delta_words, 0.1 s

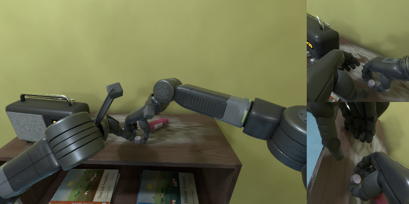R -58 350 435, 0 100 0, -93 0 37, 35, tips 15 22 124, 21 72 125, 4 72 125, -12 72 122, -28 75 109. L -98 273 381, 48 68 55, 71 7 -70, 62, tips 15 -9 124, 21 -85 126, 4 -86 126, -12 -86 122, -27 -88 109. Camera 365, 0 43 91, 100 0 0

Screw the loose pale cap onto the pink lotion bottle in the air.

R right 0 close 3t500502500i500498500m500497500r500497500l500497500 L right 0 close 1t500500500m500500499r500500500
